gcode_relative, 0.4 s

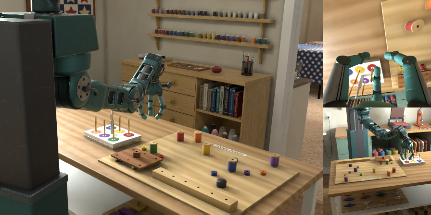R 714 73 946, -1 1 -100, -88 -48 1, 41, tips 0 -29 152, 25 14 152, -25 15 153. Base. Camera -633 -582 1404, 88 39 -27, 42 -91 2

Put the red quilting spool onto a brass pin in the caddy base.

G91 G1 X6.8 Y-85.8 Z-13.7 A-0.3 B-0.3 C-3.3 S41.3
